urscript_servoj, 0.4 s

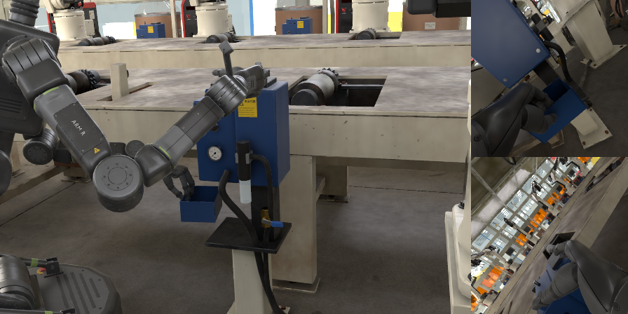R joints 41 41 -3 105 -77 41 -137, 606 -204 866, 10 99 4, 99 -10 3, 96, tips 15 -12 123, 21 106 124, 4 106 125, -13 107 122, -28 104 102. L joints 22 19 -21 89 61 -33 -50, 535 92 431, 28 -29 -92, -65 64 -40, 0, tips 17 -39 123, 24 -53 125, 4 -51 123, -12 -49 121, -26 -51 109. Torso joints 81. Camera 10 -1441 1059, 40 87 -30, 90 -44 -5
servoj([0.7201, 0.7167, -0.0606, 1.8244, -1.3421, 0.7215, -2.3901]) # right
rq_move(0) # right
set_thumb([0.015, -0.012, 0.123]) # right
set_index([0.021, 0.106, 0.124]) # right
set_middle([0.004, 0.106, 0.125]) # right
set_ring([-0.013, 0.107, 0.122]) # right
set_little([-0.028, 0.104, 0.102]) # right
servoj([0.3892, 0.3282, -0.3749, 1.5465, 1.0616, -0.5759, -0.8724]) # left
rq_move(255) # left
set_thumb([0.017, -0.039, 0.123]) # left
set_index([0.024, -0.053, 0.125]) # left
set_middle([0.004, -0.051, 0.123]) # left
set_ring([-0.012, -0.049, 0.121]) # left
set_little([-0.026, -0.051, 0.109]) # left
set_torso([0.081])

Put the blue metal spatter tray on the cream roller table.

servoj([0.7208, 0.7153, -0.0622, 1.8217, -1.3427, 0.7219, -2.3916]) # right
servoj([0.1208, 0.2776, -0.1267, 2.0024, 0.6512, -0.7305, -0.4696]) # left
set_thumb([0.017, -0.066, 0.111]) # left
set_index([0.019, -0.035, 0.116]) # left
set_middle([0.005, -0.046, 0.121]) # left
set_ring([-0.012, -0.046, 0.120]) # left
set_little([-0.025, -0.049, 0.108]) # left
